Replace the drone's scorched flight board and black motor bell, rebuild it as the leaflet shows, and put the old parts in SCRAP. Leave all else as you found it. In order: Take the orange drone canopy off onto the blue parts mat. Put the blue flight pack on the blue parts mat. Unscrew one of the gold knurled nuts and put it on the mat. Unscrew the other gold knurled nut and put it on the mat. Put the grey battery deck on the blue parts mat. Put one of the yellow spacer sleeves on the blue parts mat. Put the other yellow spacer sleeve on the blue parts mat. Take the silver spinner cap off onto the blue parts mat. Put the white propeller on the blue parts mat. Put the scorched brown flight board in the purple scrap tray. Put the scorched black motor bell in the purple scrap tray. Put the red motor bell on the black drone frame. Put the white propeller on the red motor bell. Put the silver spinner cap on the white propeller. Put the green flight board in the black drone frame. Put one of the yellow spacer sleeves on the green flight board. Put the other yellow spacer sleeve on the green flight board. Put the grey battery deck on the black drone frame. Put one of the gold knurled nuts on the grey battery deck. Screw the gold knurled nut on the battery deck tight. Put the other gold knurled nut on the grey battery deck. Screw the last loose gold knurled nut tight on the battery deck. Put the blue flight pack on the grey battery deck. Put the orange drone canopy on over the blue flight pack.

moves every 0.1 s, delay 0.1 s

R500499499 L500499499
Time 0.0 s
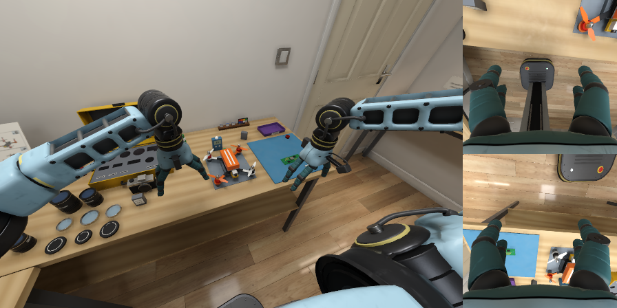C542 R563597333500600500409500458112t519434631i519566631m481566631r481434631e607514277 L466589324500600500590500543112t519566631i519434631m481434631r481566631e415549269

R500497499 L500497499
R500491499e500492501 L499491498e501492500
R499482498e500483501 L499483498e500483500
R499473498e500476501 L499474498e500475500
R499469498e500474500 L499469498e501472501
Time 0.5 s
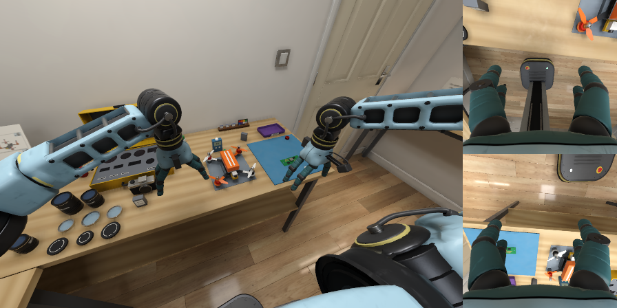C542 R563596333500600500409500458112t519434631i519566631m481566631r481434631e607515276 L466589324500600500590500543112t519566631i519434631m481434631r481566631e415550269

R500469499e500474500 L500469499e502473501
R500471499e500475501 L500472499e501474501
R500474499e500475501 L500474499e501475500
R499475498e500476501 L499475499e500475500
R499476498e500476501 L499475498e500476500
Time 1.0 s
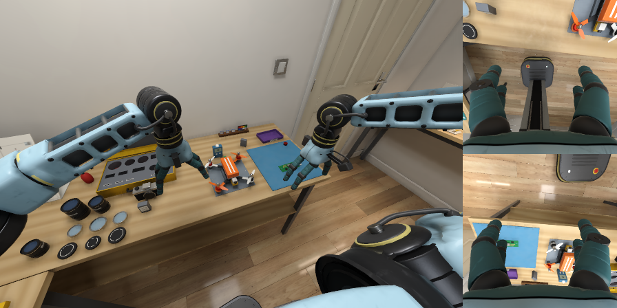C542 R563595333500600500409500458112t519434631i519566631m481566631r481434631e607514276 L466587324500600500590500543112t519566631i519434631m481434631r481566631e415549269

R499479498e500477503 L499479498e500478500
R500486499e500482504 L500487498e500484500
hold
R500498499
L499499499
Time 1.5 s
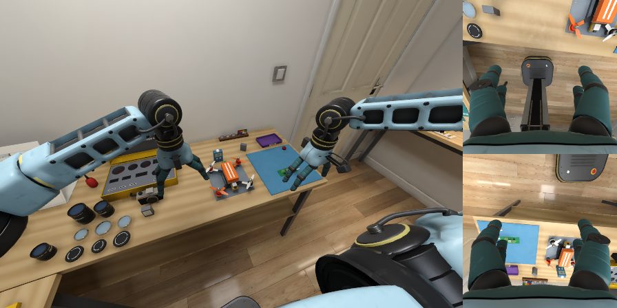C542 R563597333500600500409500458112t519434631i519566631m481566631r481434631e607514277 L466589324500600500590500543112t519566631i519434631m481434631r481566631e415549269

hold
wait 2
L500500498500500499500
L503501496499500497500
L508502493498500492500e497502499
L514502489496499486500e492503496
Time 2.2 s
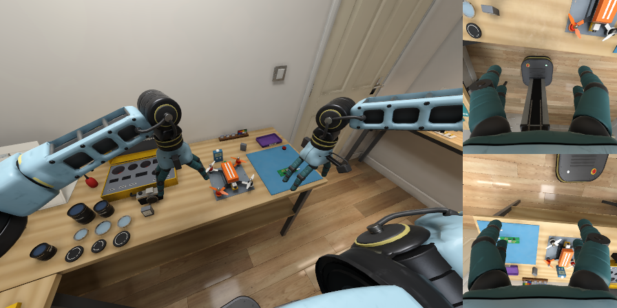C542 R563596333500600500409500458112t519434631i519566631m481566631r481434631e607514277 L467589324501600499590499543112t519566631i519434631m481434631r481566631e414549269

L520501485493498480500e490504494
Re501501501 L526499482491496474500e487507493
Re501502501 L531494479489494469500e485509491
L535485477486491463500e481511488
L536476477483488458500e479511486
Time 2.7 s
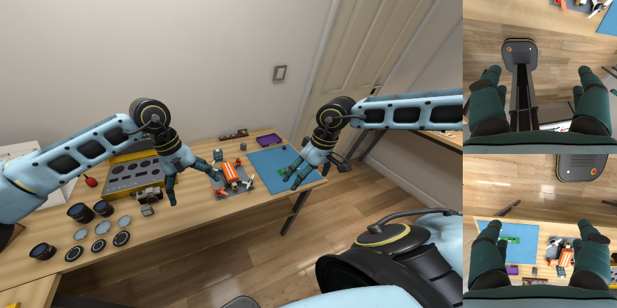C542 R563596333500600500409500458112t519434631i519566631m481566631r481434631e607514277 L477589317531594490585477547112t519566631i519434631m481434631r481566631e410551266

L534463480480484454500e476514481
L528450486476479451500e477515481
L519439495472475449500e475517476
L505432508467471448500e475515474
L488430522462467447500e475516471
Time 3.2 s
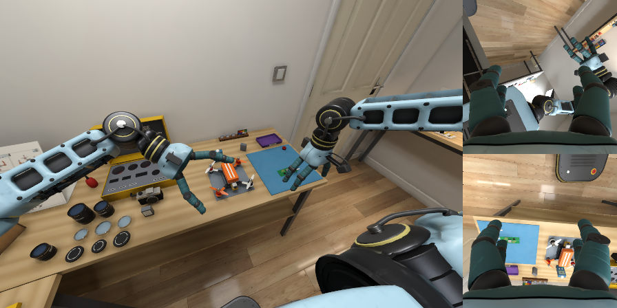C542 R563597333500600500409500458112t519434631i519566631m481566631r481434631e607514277 L492572310586549484542451576112t519566631i519434631m481434631r481566631e400557258

L468436536457463448500e475518467
L448449547451461450500e475517463
L430469554446461452500e477514462
L417495555441462454500e479513460
L410523550437464457500e482512460
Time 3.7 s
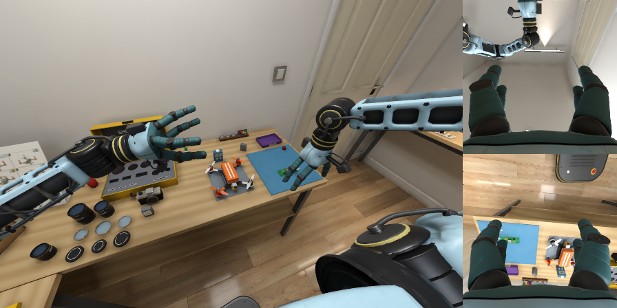C542 R563597333500600500409500458112t519434631i519566631m481566631r481434631e607514277 L479545327593479531470508595112t519566631i519434631m481434631r481566631e389562244

L409551539434466460500e484510459
L412574522432469462500e486508458
L419591501431472464500e488505457
L429600479431476466500e490502456
L441600459432479467500e492499456
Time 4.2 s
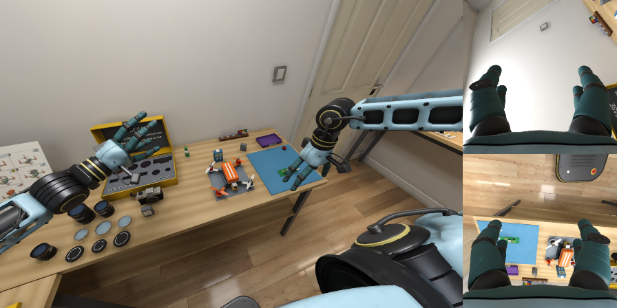C542 R563597333500600500409500458112t519434631i519566631m481566631r481434631e607514277 L440567344550497587471594520112t519566631i519434631m481434631r481566631e382565226

L456592441435483468500
L469579429440487469500
L482562423445490469500
L493544422451494470500
L500527426457496471500
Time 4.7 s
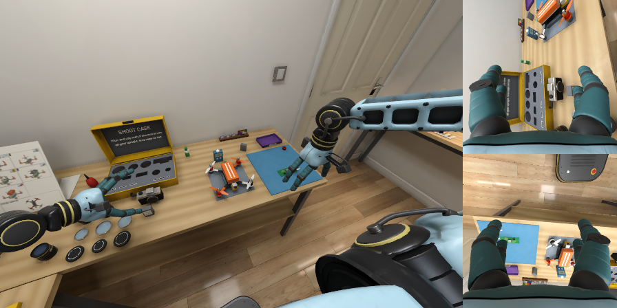C541 R563597334500600500409500458112t519434631i519566631m481566631r481434631e608514277 L420607320543556571522570432112t519566631i519434631m481434631r481566631e379564207

L505514434464498474500
L507504444471499477500
L508498454477500480500
L507495465483500484500
L505495476488501488500
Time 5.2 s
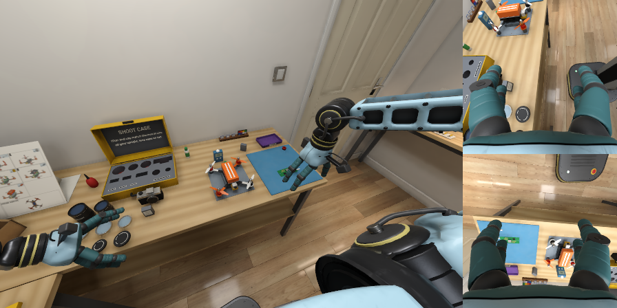C541 R563597334500600500409500458112t519434631i519566631m481566631r481434631e607514277 L422614292564565541542514410112t519566631i519434631m481434631r481566631e380560195

L503496486493501493500
hold
hold
L501500499500500500500
hold
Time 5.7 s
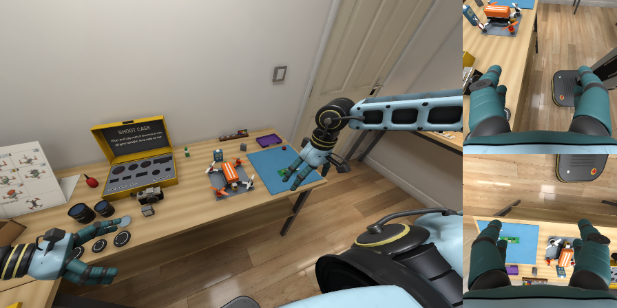C541 R563597334500600500409500458112t519434631i519566631m481566631r481434631e607514277 L424613285571562533542500409112t519566631i519434631m481434631r481566631e381559193

hold
R500500499
R494502498500500504500
R483505498499501512500
R468508498498502522500e510516503
R452508500497504533500e513524506
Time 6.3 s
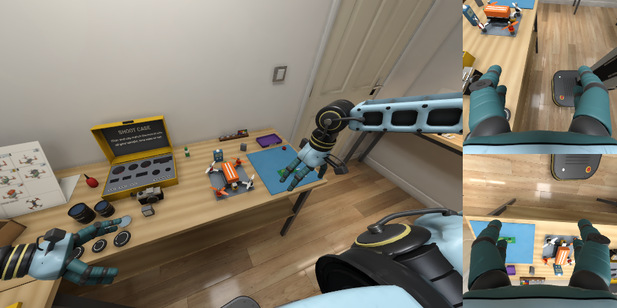C541 R560598333492600499409492458112t519434631i519566631m481566631r481434631e608515278 L424613285571562533543500409112t519566631i519434631m481434631r481566631e381559193

R436504504497507543500e516533508
R423496511498511552500e517544512
R416485520498517558500e516553516
R416476531498523560500
R420472541497527558500
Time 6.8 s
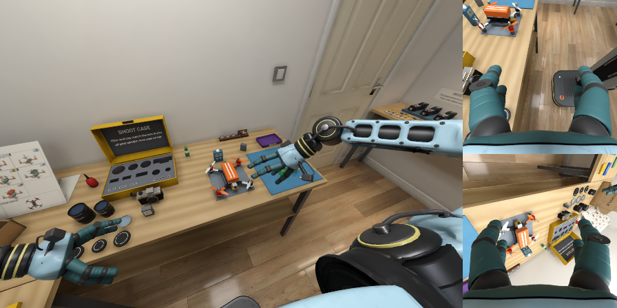C541 R527596338429571502432432472112t519434631i519566631m481566631r481434631e615530282 L424613285571562533543500409112t519566631i519434631m481434631r481566631e381559193

R425476547496529550500
R426483544496527539500
R421491533498522526500e467563548
R412496516502515513500e453551553
R404501498505507499500e439539556
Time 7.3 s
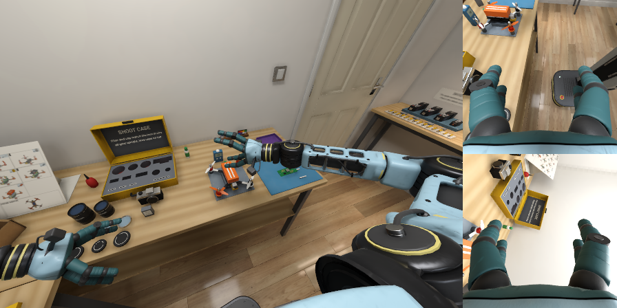C542 R493587356407517532480402493112t519434631i519566631m481566631r481434631e610560298 L424613285571562533543500409112t519566631i519434631m481434631r481566631e381559193

R401510480505501486500e429528554
R407523466502496474500e421515549
R420537456498493463500e416501543
R440547448495490454500e415490534
R463551441493486448500e418481525
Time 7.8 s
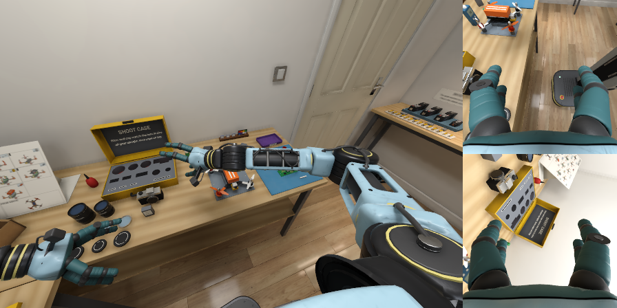C542 R454596347415542532452413490112t519434631i519566631m481566631r481434631e580571320 L424613285571562533542500409112t519566631i519434631m481434631r481566631e381559192

R486545437493483447500
R504535437493481448500
R516523441494480452500
R522512447494479457500e446478497
R524504456495481464500e456479495
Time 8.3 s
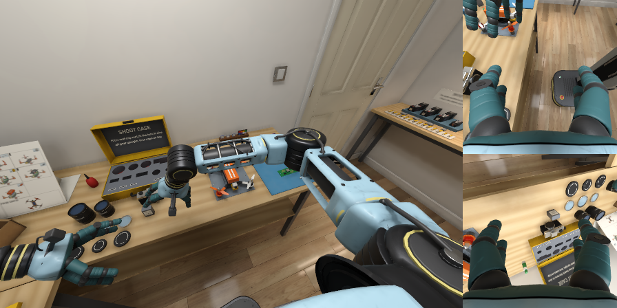C541 R451615320464593509409467476112t519434631i519566631m481566631r481434631e549562327 L424613285571562533542500409112t519566631i519434631m481434631r481566631e381559192

R522498466496484471500e465482494
R518497476497488479500e476487495
R512497485498493487500
R507498493499497493500
hold
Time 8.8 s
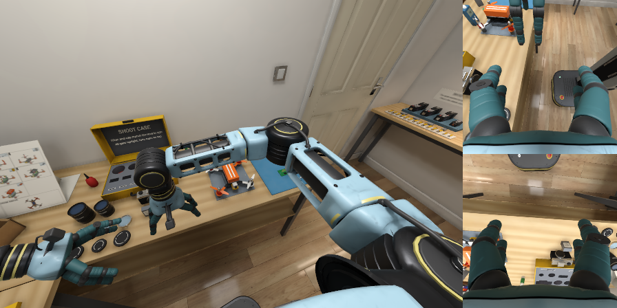C541 R460614308499600501409499458112t519434631i519566631m481566631r481434631e535554325 L424612285571562533542500409112t519566631i519434631m481434631r481566631e382559193

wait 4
R502499499
hold
hold
hold
B502498500
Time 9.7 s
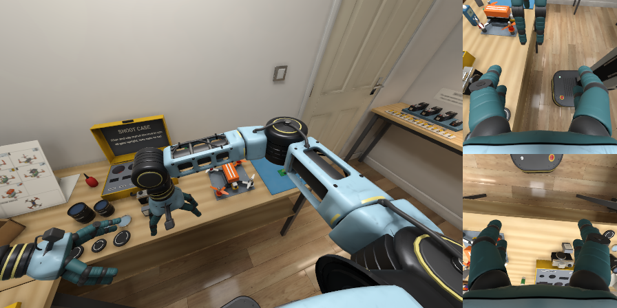C541 R460614307500600500409500458112t519434631i519566631m481566631r481434631e534554325 L424612285571562533543500409112t519566631i519434631m481434631r481566631e381559192

B507492498
B514484496
B522475495
B529467494
B535461492
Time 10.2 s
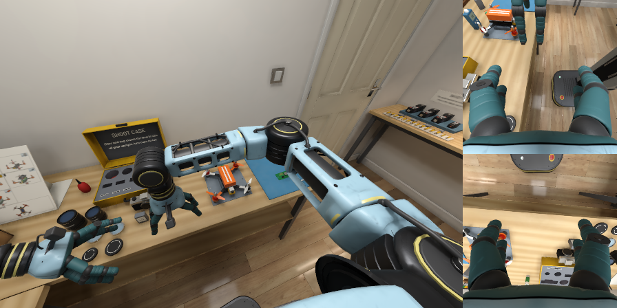C541 R461614308500600501409501458112t519434631i519566631m481566631r481434631e534554324 L425612286571561534543500410112t519566631i519434631m481434631r481566631e381559192

B539456491
B542453490
B544451490
B545450489
B543451490
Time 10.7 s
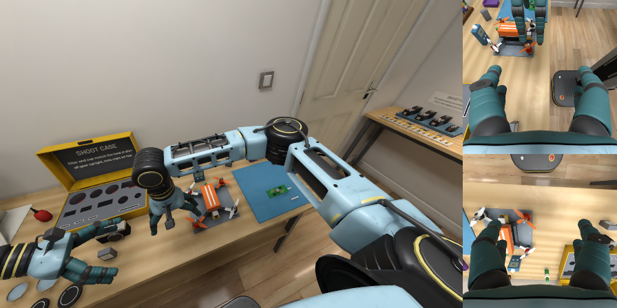C541 R460614308500600500409500458112t519434631i519566631m481566631r481434631e533554322 L424612285571562533542500409112t519566631i519434631m481434631r481566631e380559189

B540454490
B537458491
B532464493
B526471495
B519479496
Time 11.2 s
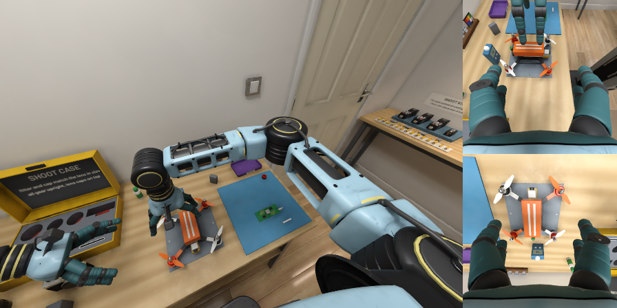C542 R460614307500600500409500458112t519434631i519566631m481566631r481434631e533554322 L424612284571562533542500409112t519566631i519434631m481434631r481566631e380559189

B511488497
hold
hold
hold
hold
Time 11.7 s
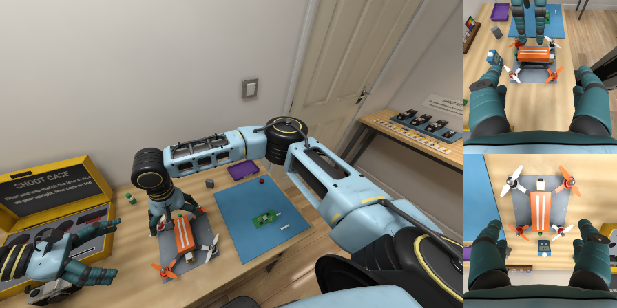C541 R460613307500600500409500458112t519434631i519566631m481566631r481434631e534554325 L424612285571562534542500409112t519566631i519434631m481434631r481566631e382559192

hold
hold
hold
hold
Lt500503499i500497499m500503500r500497500
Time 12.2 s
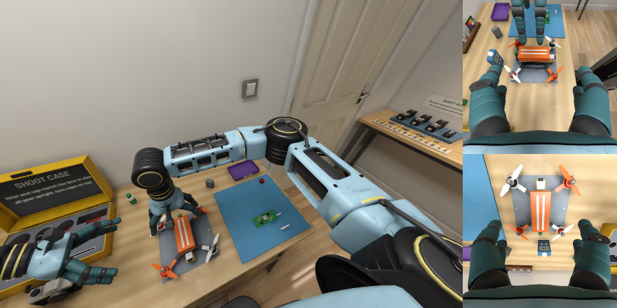C542 R460614307500600500409500458112t519434631i519566631m481566631r481434631e534554325 L424612285571562533542500409112t519566631i519434631m481434631r481566631e381559192

Lt500514493i500486493m500505500r500495500
Lt500523487i500477487m500505500r500495500
Lt500522486i500477486m500506500r500494500
Li500485489
hold
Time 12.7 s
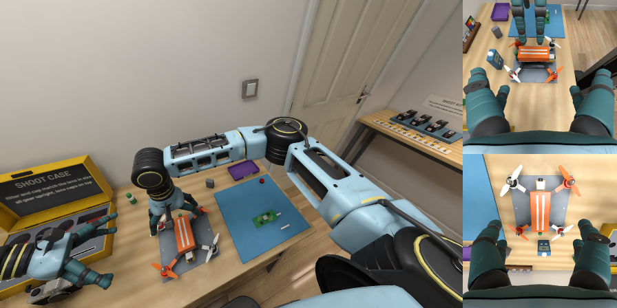C542 R460614307500600500409500458112t519434631i519566631m481566631r481434631e534554325 L424612285571562533543500409112t519589618i519413619m481441631r481560631e381559192

Li500497497
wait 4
L503499499
hold
hold
hold
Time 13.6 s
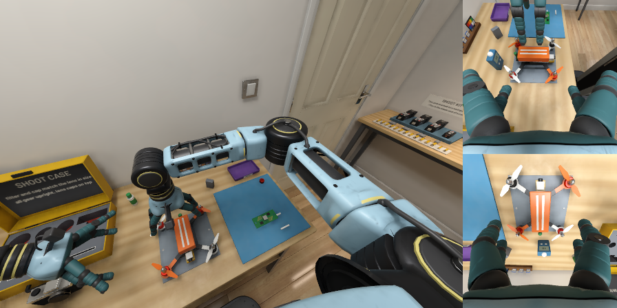C541 R460614307500600500409500458112t519434631i519566631m481566631r481434631e534554325 L424612285571562533543500409112t519592615i519408615m481442631r481558631e381559192

R501508500t500506500i500494500m500494500r500506500 L507503503
R501519500t500512500i500488500m500488500r500512500 L514508508
R501533500t500512500i500488500m500488500r500512500 L524515515
R501542500500501500500t500511500i500489500m500489500r500511500 L531521520
R501543501t500510500i500489500m500489500r500511500 L537525524
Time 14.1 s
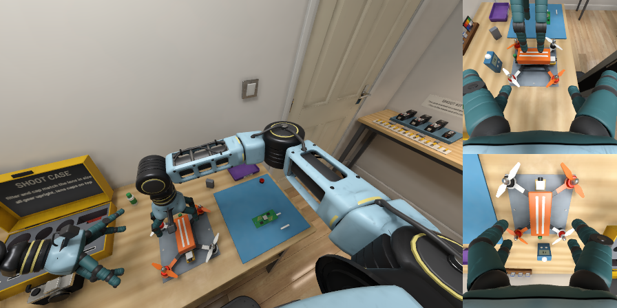C541 R460621308501600500409501458093t519446631i519555631m481555631r481445631e534557325 L430615289571562533542500409112t519592615i519408615m481442631r481558631e381561196

R501540501500501501500t500505501i500492501m500492501r500508501 L540527526500501500500
R501531500t500522499i500466497m500466497r500534497 L541528526
R501522499t500501500i500499500m500499500r500501500 L540528525
R501511499t500521496i500470494m500470494r500530494 L535526521
R501505499t500492499i500512499m500512499r500488499 L528524516e507515528
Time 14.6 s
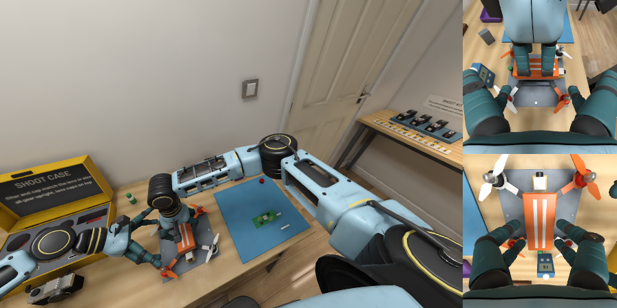C542 R460636308500600500409500459058t519461632i519535632m481535632r481465632e533565323 L446628300572561532541499409112t519592615i519408615m481442631r481558631e382572211

Re498497500 L518520511
L511516506
hold
Ri500504500m500504500r500496500 L503504500
hold
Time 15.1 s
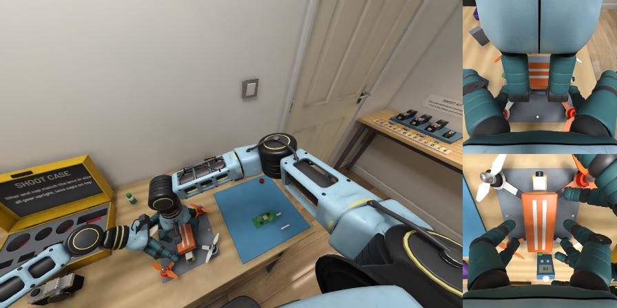C542 R460637308500600500409500459072t519455631i519544631m481544631r481456631e533565323 L452635304572561532541500409112t519592615i519408615m481442631r481558631e384577219

hold
hold
R501505500 L500507501
R501511501 L499516502501501501500
R501517501 L499524502
R501519501 L499527501
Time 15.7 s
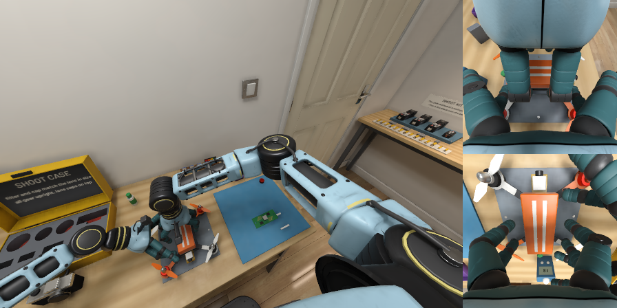C542 R460639308500600500409500459073t519455631i519545631m481545631r481455631e532565323 L452639304572562532541500409112t519592615i519408615m481442631r481558631e385578220

R502517500 L500528500
R501513499 L501527499
R501507499 L501524499
L501520500
L500513500
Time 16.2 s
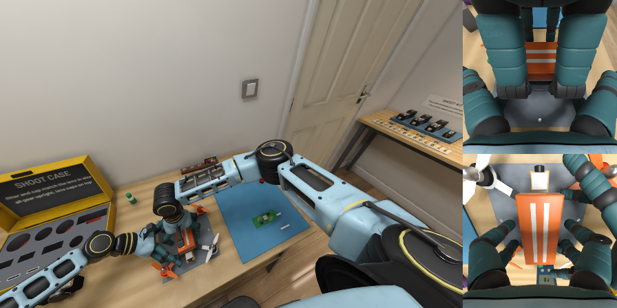C542 R460645308500600500409500459073t519455631i519545631m481545631r481455631e532569322 L452650305572561532541501409112t519592615i519408615m481443631r481559631e388584222

Lr500497501
Lr500496501
Lr500495502
Lr500493502
Lr500491503
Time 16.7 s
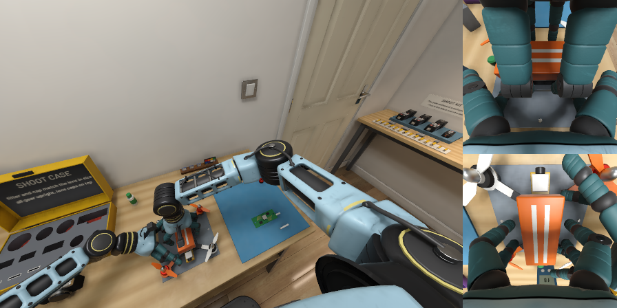C541 R459646309500600500409500459073t519455631i519545631m481545631r481455631e531569323 L451650306572562532541500409112t519592615i519408615m481443631r481559630e387585223

L501511498500500500500r500490503
hold
R499500502
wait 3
Rt500507500i500494500m500494500r500506500
Rt500513500i500488500m500488500r500512500
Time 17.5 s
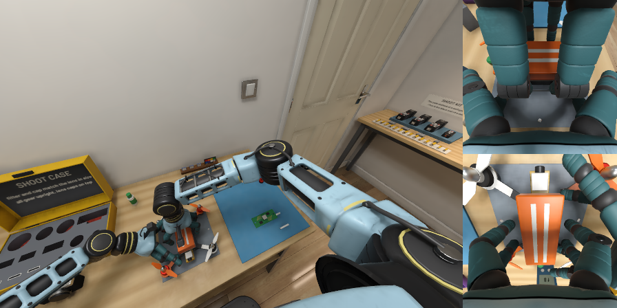C541 R459645309500600500409500459073t519455631i519545631m481545631r481455631e531569323 L451650306572561532541500409112t519592615i519408615m481442631r481558631e387585223

Ri500488500m500488500r500512500
Rt500506500
Rt500521495i500468491m500468491r500532491
Rt500533488i500451478m500451478r500548478
Rt500534487i500451476m500451476r500548476
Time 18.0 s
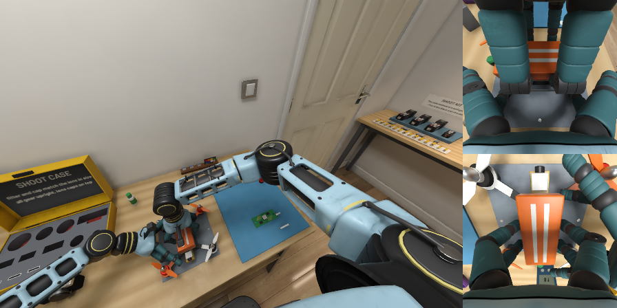C541 R459645309500600500409500459049t519468630i519533631m481533631r481468631e531569323 L451650306572561532541500409112t519592615i519408615m481442631r481558631e387585223

R500499501t500528490i500456481m500457481r500542482
R499497501t500524493i500462486m500462486r500536487
R499496501t500520495i500467489m500467489r500531490
R499495501t500518496i500470491m500471491r500527492
R500493501t500516496i500473492m500473492r500525493
R500492501t500516497i500474493m500474493r500524494 L500511499
R500495501
R500497501
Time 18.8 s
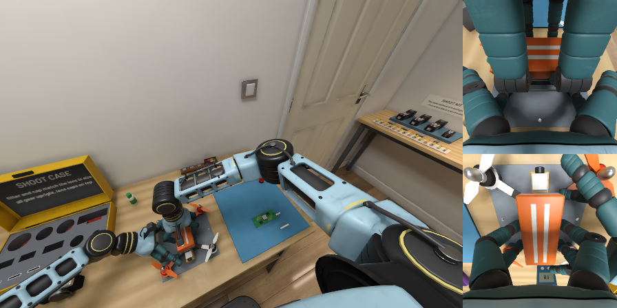C541 R459644309500600500409500459050t519468630i519534631m481534631r481468631e531568323 L451650306572561532541500409112t519592615i519408615m481442631r481558631e387585223

hold
R500499500
Ri500473493m500473493r500525493
hold
hold
R499493501 L500503499
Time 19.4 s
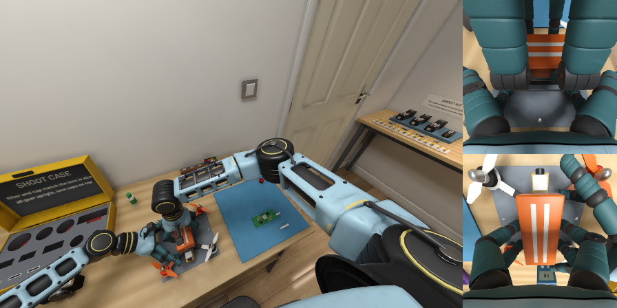C541 R459643309500600500409500459050t519468630i519534631m481534631r481467631e531568323 L451650306572561532541500409112t519592615i519408615m481442631r481558631e387585223

R501486502 L500495499
R509480506 L500485499
R520481509 L498475498m500502501r500502500e492485495
R534487515 L491463492r500505498
R546497521 L482457484m500501500r500506498
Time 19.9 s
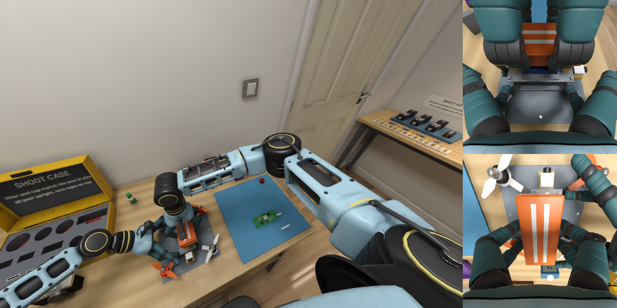C542 R464636310500600500409500459050t519468630i519534631m481534631r481467631e536565324 L451645304572562532541500409112t519592615i519408615m481443631r481554633e387582221

R554505526e551493508 L471454478r500502499
R557509528 L463455475m500499500
R558510529 L459456473
R557510528 L459458473
R558511528 L462463474
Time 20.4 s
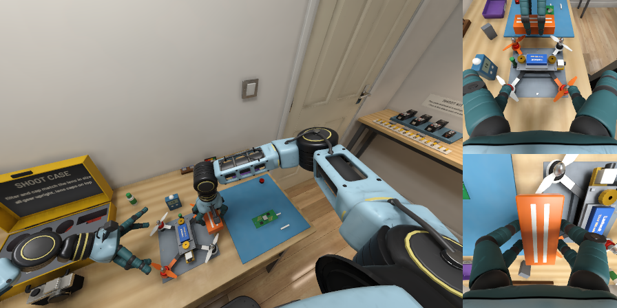C542 R486638322499600500409499459050t519468630i519534631m481534631r481467631e558562327 L436625295571562533541501409112t519592615i519408615m481442631r481558631e381570207

R558511528 L467470477
R558511529 L475482482
R558510529e543495485 L483492488
R557510529 L490499493
R557510529
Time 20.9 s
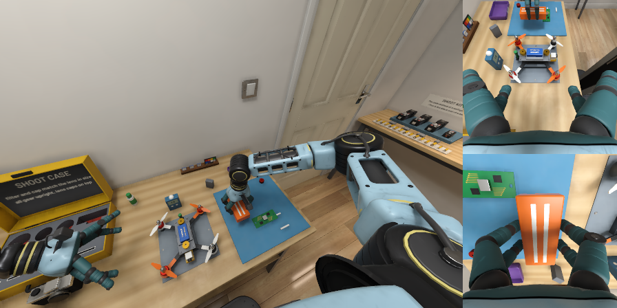C541 R511643335499600500409499459050t519468630i519534631m481534631r481467631e580562322 L424616287572562533541501409112t519592615i519408615m481442631r481558631e381562195

R557511529
R558511528
R558510528
R557510528
R553511526
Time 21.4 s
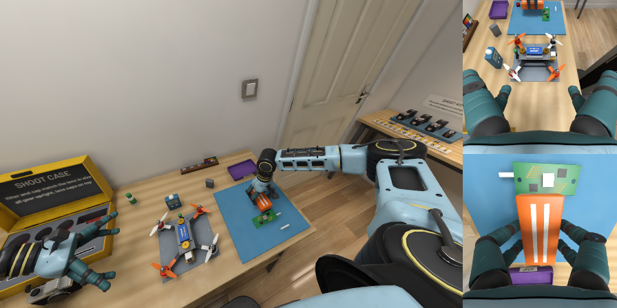C542 R536648348499600500409499459050t519468630i519534631m481534631r481467631e595561314 L423616286572562532541500409112t519592615i519408615m481442632r481558631e381561194

R547513523
R535516517501500499500e503501497
R522517511e498500502
R511517505e495502504
R504513501
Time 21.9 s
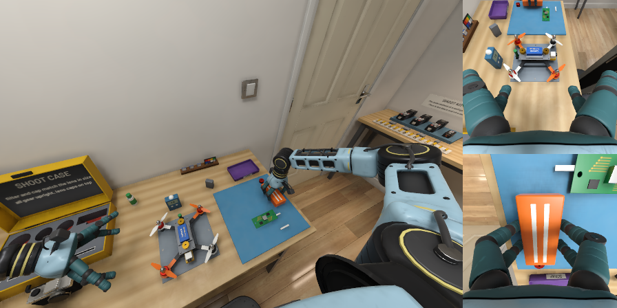C542 R553655357500600500409500459050t519468630i519534631m481534631r481467631e600561310 L423616286572562532541500409112t519592615i519408615m481442632r481558631e380561195

R501508499
hold
hold
hold
hold
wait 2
